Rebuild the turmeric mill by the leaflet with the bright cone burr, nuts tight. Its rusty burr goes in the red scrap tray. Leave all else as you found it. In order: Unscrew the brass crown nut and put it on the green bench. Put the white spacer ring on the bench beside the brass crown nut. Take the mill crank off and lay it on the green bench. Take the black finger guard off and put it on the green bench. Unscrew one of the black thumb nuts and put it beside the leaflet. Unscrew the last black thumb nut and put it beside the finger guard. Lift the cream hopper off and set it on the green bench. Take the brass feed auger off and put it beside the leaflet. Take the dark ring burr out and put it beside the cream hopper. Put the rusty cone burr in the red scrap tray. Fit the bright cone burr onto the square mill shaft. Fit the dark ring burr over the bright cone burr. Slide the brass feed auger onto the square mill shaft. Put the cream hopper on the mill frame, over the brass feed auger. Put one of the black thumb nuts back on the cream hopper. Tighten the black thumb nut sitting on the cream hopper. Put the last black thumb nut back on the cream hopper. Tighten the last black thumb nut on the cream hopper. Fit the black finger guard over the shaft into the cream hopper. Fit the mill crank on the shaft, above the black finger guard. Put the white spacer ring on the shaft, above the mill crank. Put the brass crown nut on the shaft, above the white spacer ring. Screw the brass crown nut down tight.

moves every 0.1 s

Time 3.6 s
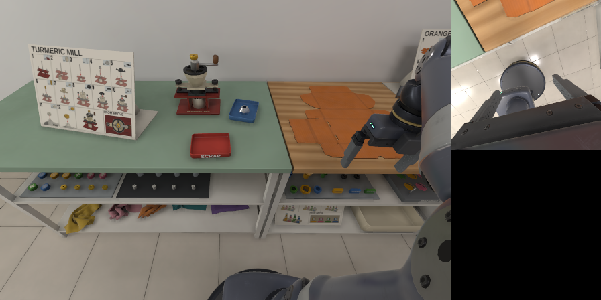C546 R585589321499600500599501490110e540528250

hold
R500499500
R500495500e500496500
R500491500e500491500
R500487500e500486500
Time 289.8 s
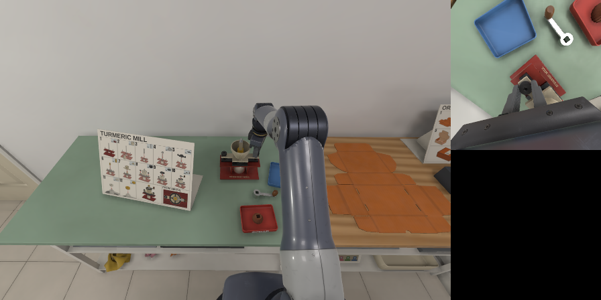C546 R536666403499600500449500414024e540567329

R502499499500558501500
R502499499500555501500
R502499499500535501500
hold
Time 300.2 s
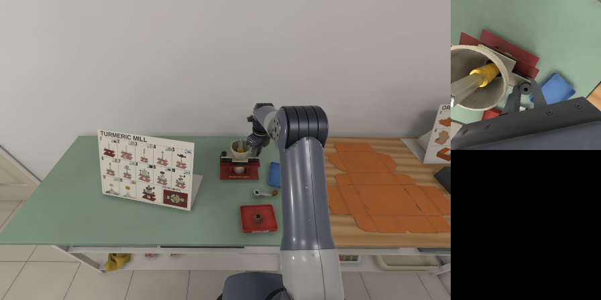C546 R536666403499600500580501560024e540568329

R501500500500554501500
R501500500500554501500
R501500500499554501500
R501500500499554501500
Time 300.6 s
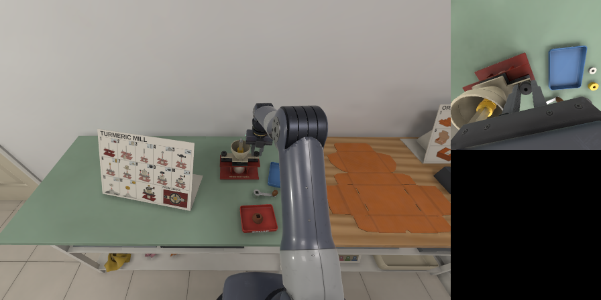C546 R536666403499600500599501483024e540567329

R501500500500554501500
R501500500500554501500
R501500500500554501500
R501500500500553501500
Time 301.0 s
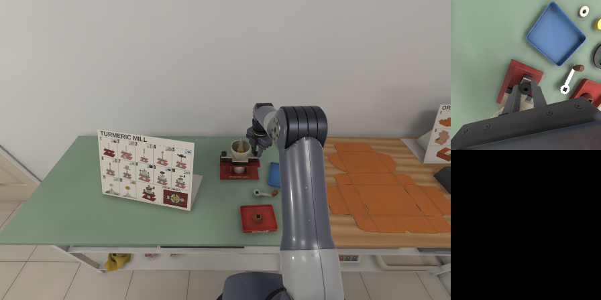C546 R536666403499600500556500417024e540568329

R501500500500554501500
R501500500500555501500
R501500500500555500500
R501500500500556500500
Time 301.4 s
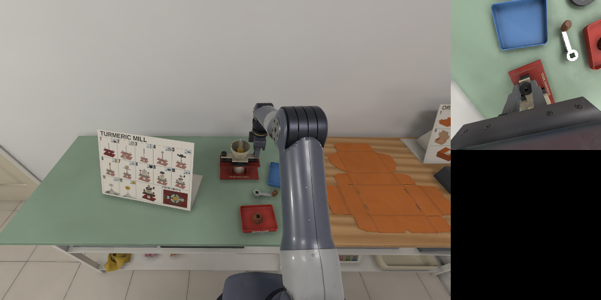C546 R536666403499600500480499402024e540568329

R501499500501556500500
R501499500501555500500
R500499500500552501500
R501499500500534501500
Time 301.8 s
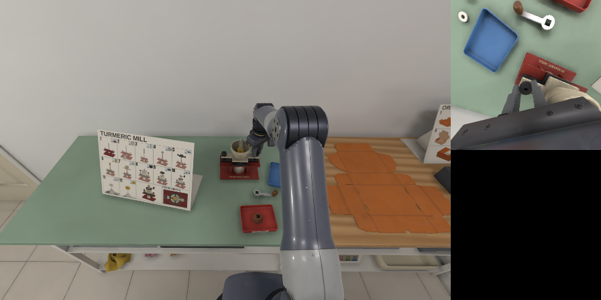C546 R536666403498600500419499441025e540568329

hold
hold
hold
R501499500500502500510
R501499500500502500505
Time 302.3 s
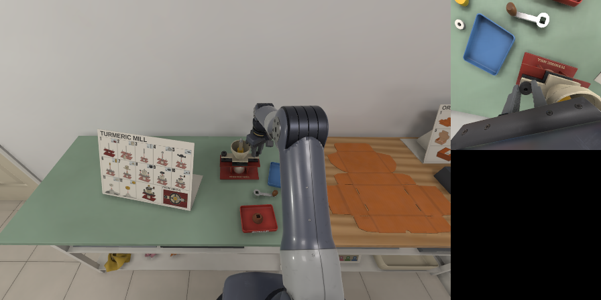C546 R536666403498600500416499445028e540568329

hold
hold
hold
hold
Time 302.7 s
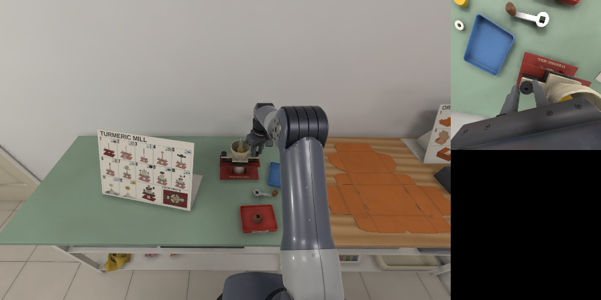C546 R536666403498600500416499446030e540568329

R501493499
R501483499
R501468499
R502457498501498500500
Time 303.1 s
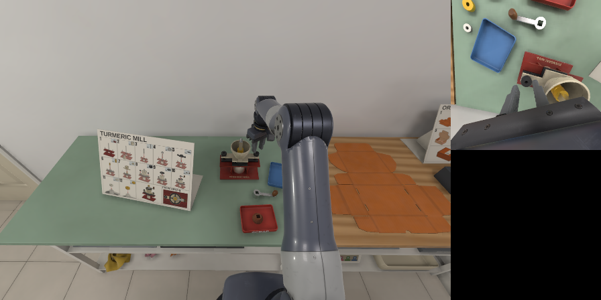C546 R536659403498600500416499446030e540564326

R507459492500489500500
R512467485500479499500
R518485474500468499500
R523500465500460500500
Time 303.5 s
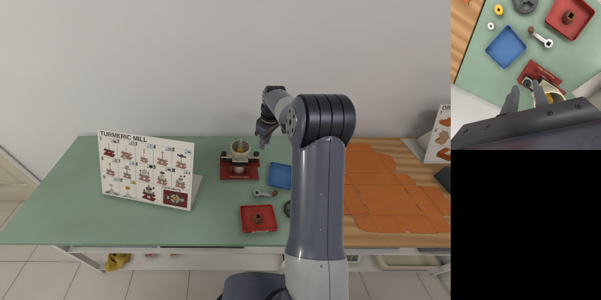C546 R543646394499600501442500418030e542555318

R525513463500457500500
R525519463500455500540
R524523465499455500540
R524525465500454499540
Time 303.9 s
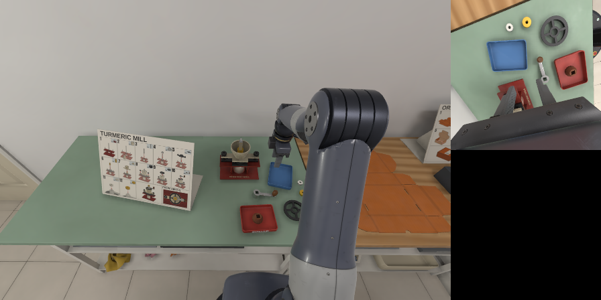C546 R553655379499600500507500400049e547549311

R522527466500454499540
R521527467500455499540
R521528468500455500540
R521529468500456500538
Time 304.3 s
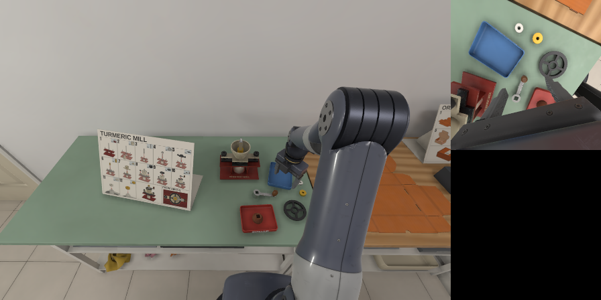C546 R563668365499600500569501427085e552547309

R521531468500455499500
R520531469500455499500
R519530471500458499500
R518530473500462500500
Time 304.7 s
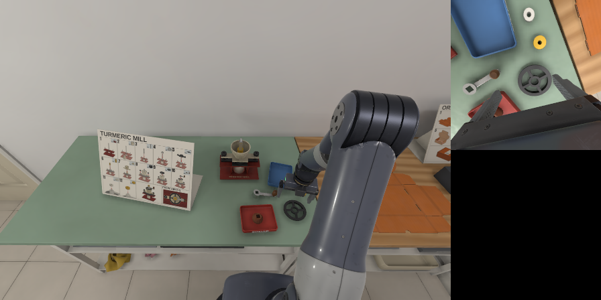C546 R571682352500600500599500484110e559550311

R513523480500476500500
R508517487500490499500
R503508494500497499500
R501502497
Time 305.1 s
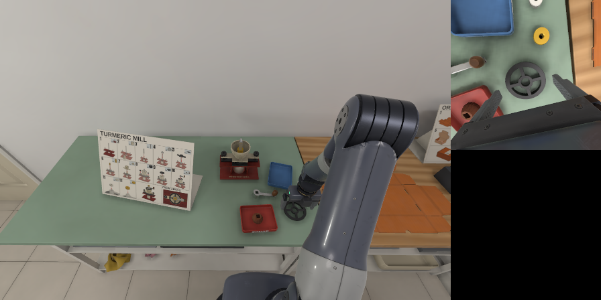C546 R574688347500600500600500500110e563553313

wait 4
R500500500
hold
R499500500
hold
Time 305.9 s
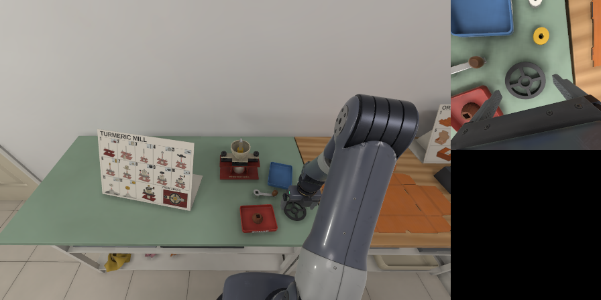C546 R574688348500600500600500500110e563553314

hold
hold
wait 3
R500507499
R500515499
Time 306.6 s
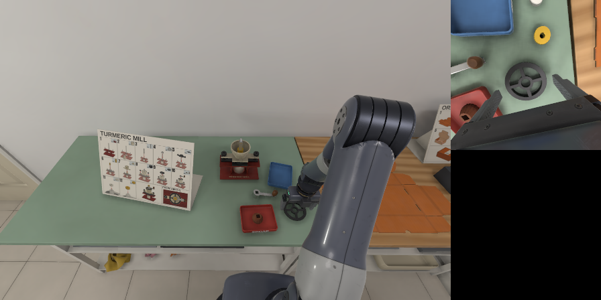C546 R574690348500600500600500500110e563554314

R500517499
R500514499
R500508499
hold
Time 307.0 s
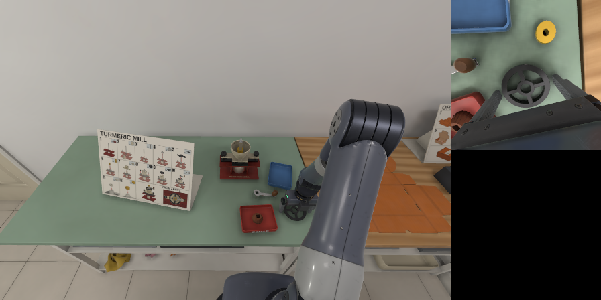C546 R574695347500600500600500499110e564559318

hold
R500499499500500500469
hold
hold
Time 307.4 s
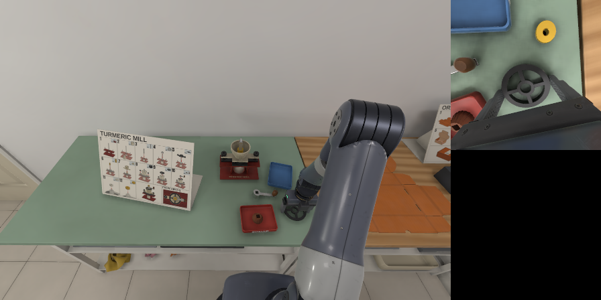C546 R574695347500600500600500499094e564559318

hold
hold
hold
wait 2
R500493500
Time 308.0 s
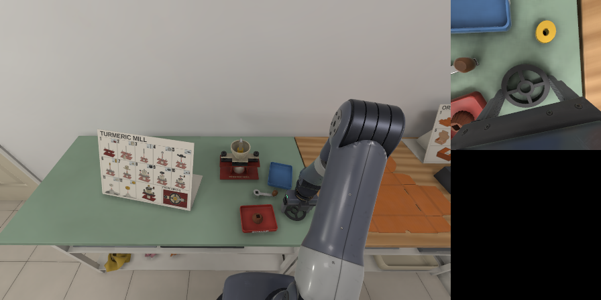C546 R574695347500600500600500499093e564559318

R499484501
R493471507
R486461514
R478457521
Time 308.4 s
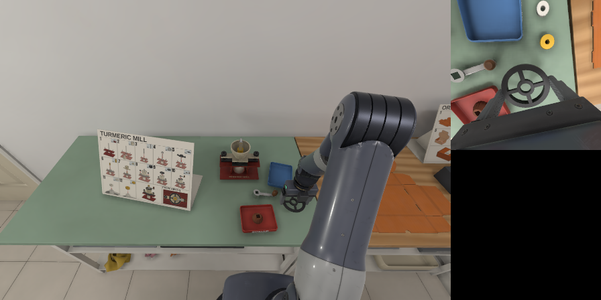C546 R570681352500600500600500499093e559551312

R473457526
R470459529
R469462530500500501500
R469463531
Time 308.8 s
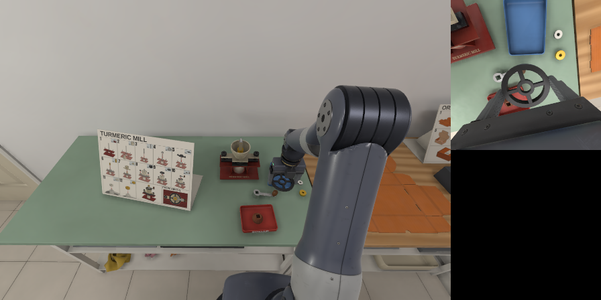C546 R556664365500600500600500500093e550546307

R468464532
R467466533
R467467532
R466468533
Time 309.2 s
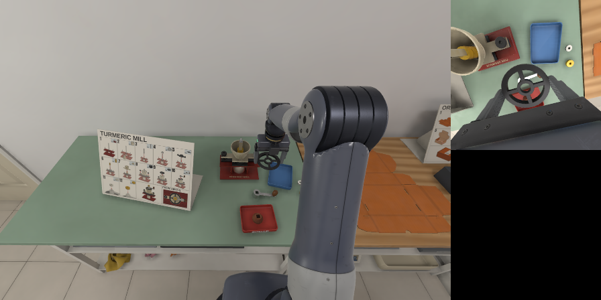C546 R542649379500600500600500500093e543546307

R465469534
R464472535
R464475535
R466482534
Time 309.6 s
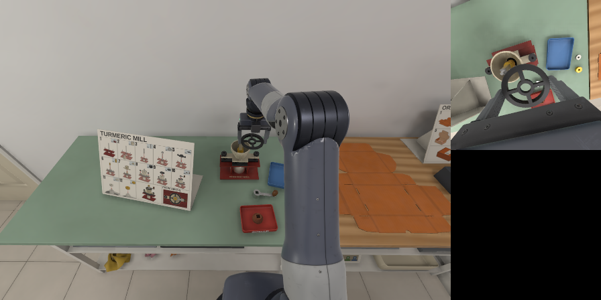C546 R526637395500600500600500500093e536552314

R469490530501499501500
R480501520
R490508510
R497507503
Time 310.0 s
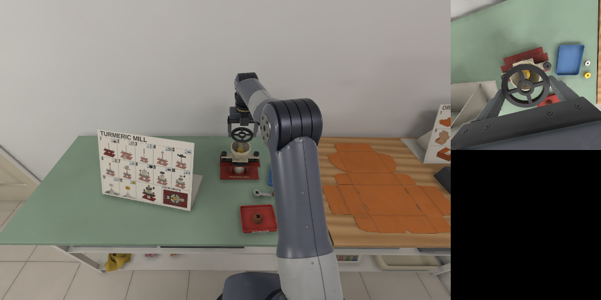C546 R518638403499600500600501501093e531560322

hold
hold
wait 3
R502498498
hold
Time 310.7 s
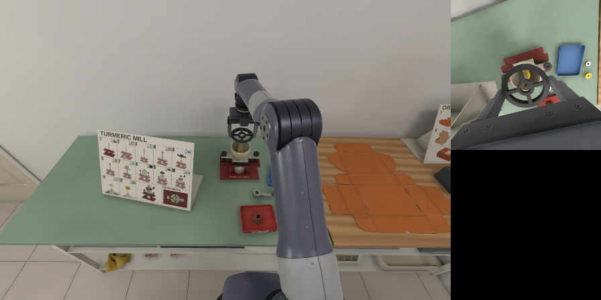C546 R518638403499600500600501501093e531560322

hold
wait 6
R500503497
R499507496500499500500
R499511497
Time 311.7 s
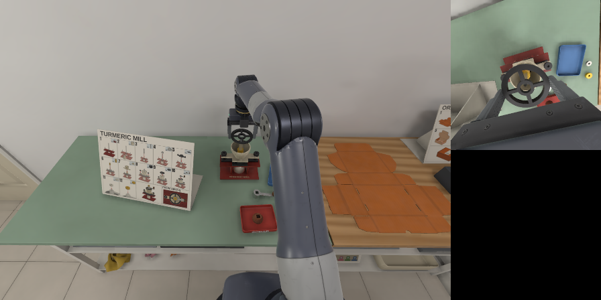C546 R517640402499600500600501501093e531560322

R500514498
R501512498
R501507499
R501503499
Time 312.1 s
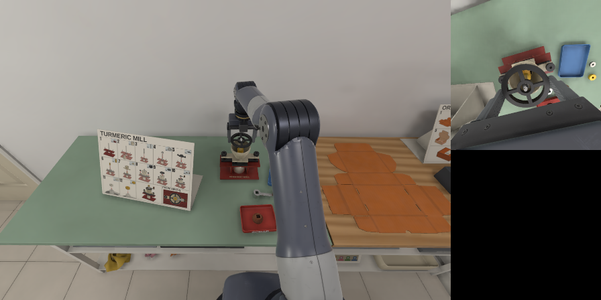C546 R517645402499600500600501501093e531561323

hold
hold
hold
R501504499
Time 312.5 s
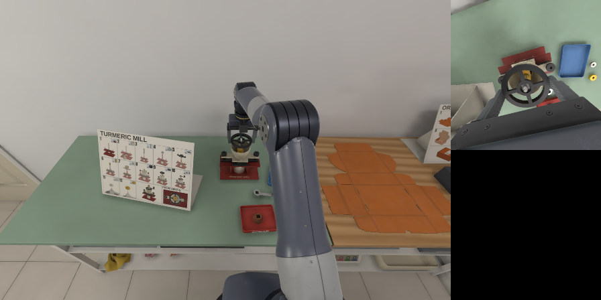C546 R517646402499600500600501501093e531561323

R501510498
R500515499
R500516499
R501513498
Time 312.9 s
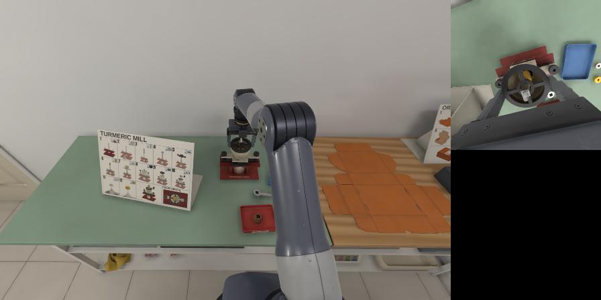C546 R517653402499600500600501501093e531563324

R501508498
R501503499
hold
hold
R500501499500500501511
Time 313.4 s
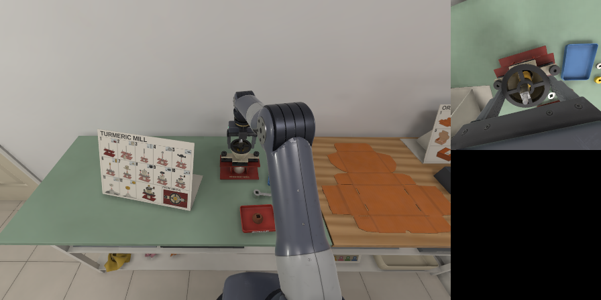C546 R517654402500600500600500501093e531564325

hold
hold
R501498499501500500500
hold
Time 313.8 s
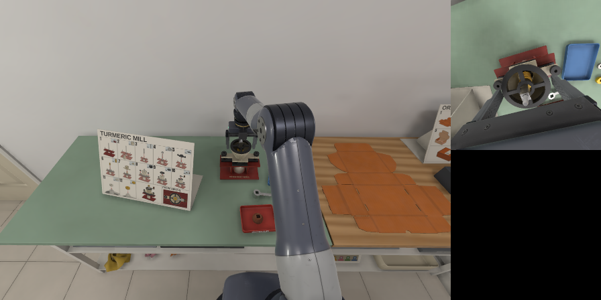C546 R517654402499600500600501501104e531564325

hold
hold
R501491499
R501481499
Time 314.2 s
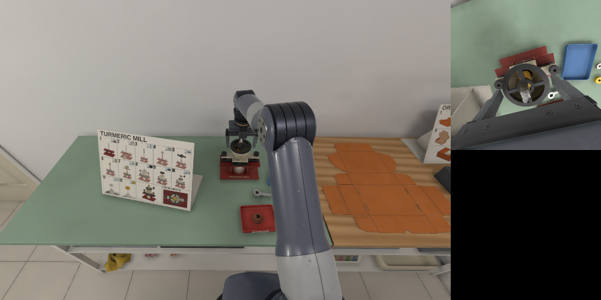C546 R517652402499600501600501501104e531563324

R501467499
R502460498
R504469493500497500500
R508486487501492500460
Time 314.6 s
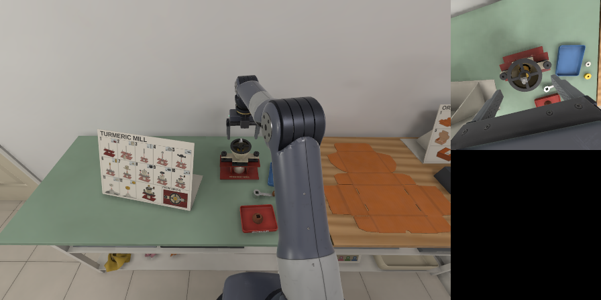C546 R518639401499600501600501503104e532558320

R513508478502480500460
R517524471504468501460
R519536467505461502462
R519540467505458502500
